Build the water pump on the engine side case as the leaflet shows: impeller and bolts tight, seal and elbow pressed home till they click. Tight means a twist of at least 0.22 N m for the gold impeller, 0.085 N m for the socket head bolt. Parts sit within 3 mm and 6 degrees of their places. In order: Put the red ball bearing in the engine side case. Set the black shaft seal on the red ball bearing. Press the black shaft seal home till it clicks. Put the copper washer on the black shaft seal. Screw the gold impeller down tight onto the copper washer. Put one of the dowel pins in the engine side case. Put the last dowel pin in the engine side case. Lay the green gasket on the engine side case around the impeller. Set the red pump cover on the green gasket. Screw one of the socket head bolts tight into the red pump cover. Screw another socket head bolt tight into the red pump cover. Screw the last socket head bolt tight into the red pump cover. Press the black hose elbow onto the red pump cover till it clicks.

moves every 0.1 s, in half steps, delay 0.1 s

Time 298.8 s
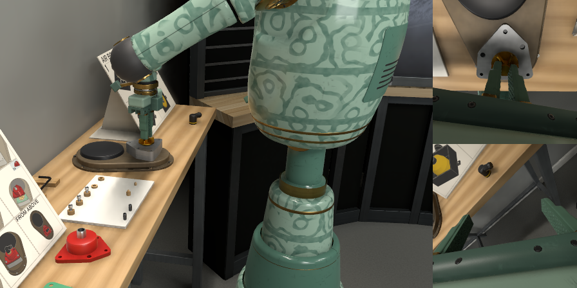C522 R534621649423562515547539579110e635546646 L453623567500600500555500584012e457553496

L498500499500610500500
L498500499502612501500
L498500499502612501500
L500500500500610500500
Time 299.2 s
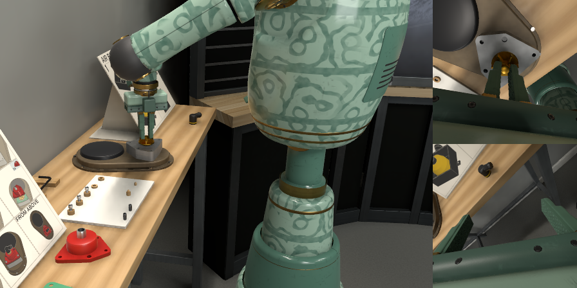C522 R534621649423562515547539579110e635546646 L453623567500600501598500518012e456553496

L500500500500602500510
L500500500500566500500
L500498500500528500500
hold
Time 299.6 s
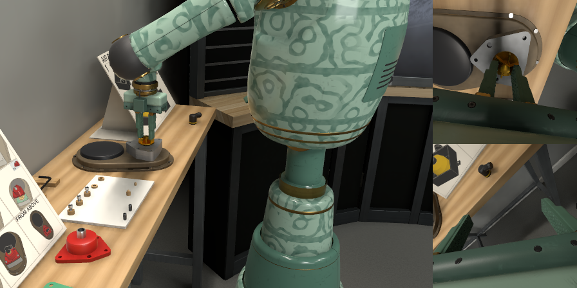C522 R534621649423562515547539579110e635546646 L453623567500600500595500469022e456552496

L500498500500492500500
L500500500500454500500
L500500500500414500500
L500500500500394500500
